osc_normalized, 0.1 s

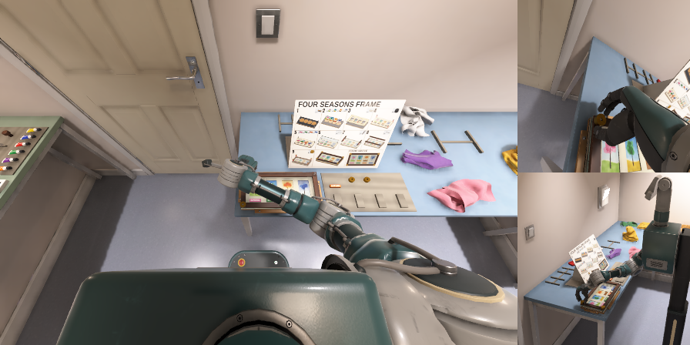R 466 64 835, 1 1 -100, 95 -32 0, 28, tips 15 25 124, 24 68 125, 7 69 125, -10 41 63, -21 39 58. Base. Head 0 62. Camera 117 -1 1495, 47 0 -88, 0 -100 0

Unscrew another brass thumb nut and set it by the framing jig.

[0.000, 0.000, 0.000, 0.000, 0.000, 0.000, 0.42, 0.000, 0.000, 0.000, 0.000, 0.000, 0.000, 0.000, 0.000, 0.000, 0.000, 0.000, 0.006, 0.000, 0.000, 0.000, 0.000, 0.000, 0.000, 0.000, 0.000]
